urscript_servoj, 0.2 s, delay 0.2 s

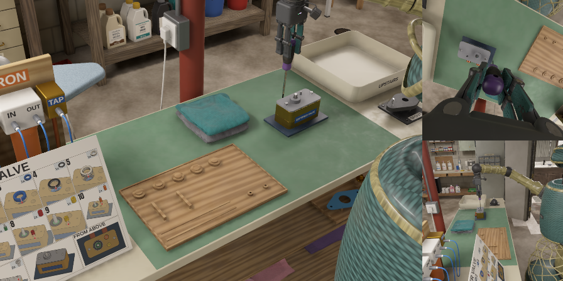R joints 120 52 79 99 111 101 -135, 719 -292 304, -2 -1 -100, -3 100 -1, 31. Torso joints 521. Base. Camera -243 816 1043, 61 -52 -60, -63 -77 3
servoj([2.0999, 0.9023, 1.3770, 1.7206, 1.9302, 1.7668, -2.3509])
rq_move(185)
set_torso([0.521])
set_base([0.000, 0.000, 0.0000])

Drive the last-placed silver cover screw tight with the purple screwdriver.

servoj([2.0602, 0.9319, 1.3780, 1.7030, 1.8780, 1.7591, -2.7182])
rq_move(205)
set_base([0.000, 0.000, -0.0003])
